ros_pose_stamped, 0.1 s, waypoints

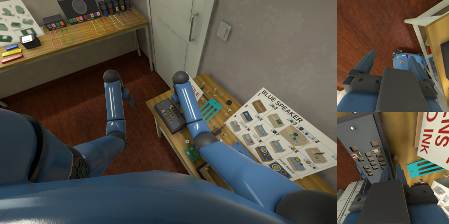R 548 14 858, -5 -8 -100, 65 -76 3, 20. L 522 368 846, 0 0 -100, 0 -100 0, 94. Base. Camera 97 12 1545, 50 9 -86, 17 -98 0
right_pose: {position: {x: 0.5478, y: 0.0143, z: 0.8584}, orientation: {x: 0.937, y: 0.346, z: -0.038, w: 0.031}}
right_gripper: {position: 0.0202}
left_pose: {position: {x: 0.5216, y: 0.3679, z: 0.8458}, orientation: {x: 1.000, y: 0.000, z: 0.000, w: 0.000}}
left_gripper: {position: 0.0940}
base: {forward: 0.0000, left: 0.0000, turn_left: 0.000}

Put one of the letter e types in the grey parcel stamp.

right_pose: {position: {x: 0.5382, y: -0.0334, z: 0.8561}, orientation: {x: 0.944, y: 0.329, z: 0.003, w: 0.024}}
right_gripper: {position: 0.0262}
left_pose: {position: {x: 0.5215, y: 0.3680, z: 0.8458}, orientation: {x: 1.000, y: 0.000, z: 0.000, w: 0.000}}
base: {forward: -0.0001, left: 0.0003, turn_left: 0.000}
